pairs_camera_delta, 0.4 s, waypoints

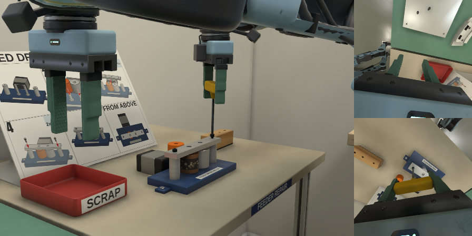R 82 -50 908, -1 98 19, 21 18 -96, 79. L -131 11 519, -1 98 19, -81 -12 58, 50. Base. Camera 289, 0 -98 -19

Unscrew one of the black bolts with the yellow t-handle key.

R: position x=+0 y=-7 z=-1 rotation rx=-0.3 ry=+16.3 rz=+3.1 grip=-10 | L: position x=+0 y=+0 z=+0 | base forward=+0 left=+0 turn_left=+0.0
